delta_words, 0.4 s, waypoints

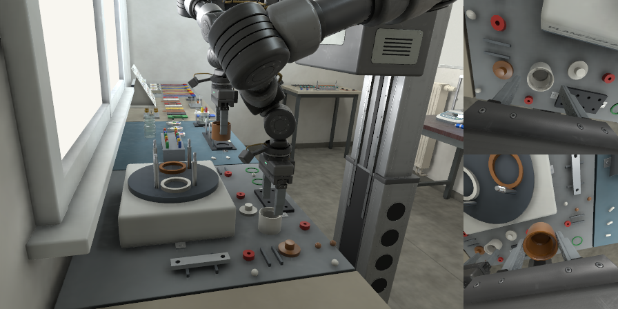R -22 246 949, 0 100 -1, -23 1 97, 59. L 117 376 727, 0 100 0, -23 0 97, 78. Base. Camera 454, 1 33 94, 100 -4 0

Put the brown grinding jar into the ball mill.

R left 82 up 62 near 50 tipaway 0 close 19 L right 0 B500500500
